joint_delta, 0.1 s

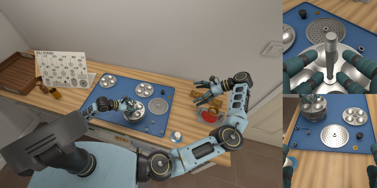R joints 93 73 -82 51 134 -106 -2, 473 -470 256, 13 75 -65, 98 -17 0, 112, tips 19 -66 131, 19 66 131, -19 66 131, -19 -66 131. L joints 36 21 -52 113 48 -62 86, 451 -99 120, 30 -74 -60, -93 -38 0, 34, tips 19 25 131, 19 -25 131, -19 -16 130, -19 16 130. Torso joints 679. Base. Camera -13 -201 892, 60 6 -80, 6 -100 -4

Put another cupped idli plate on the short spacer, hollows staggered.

R500500500501500500500500i500500500m500500500 L490503496495495512493501i500500500m500516493r500484493 B500500500
